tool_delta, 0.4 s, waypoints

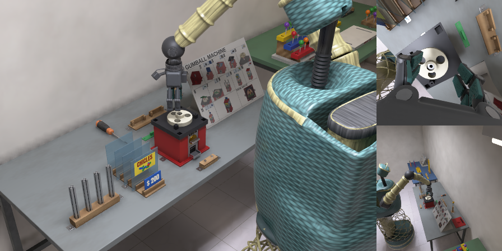R -56 975 1640, 0 100 -1, 5 1 100, 80. Base. Camera 1191, 0 55 83, 100 0 0

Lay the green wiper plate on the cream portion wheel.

R563561500499499435500 B500500500
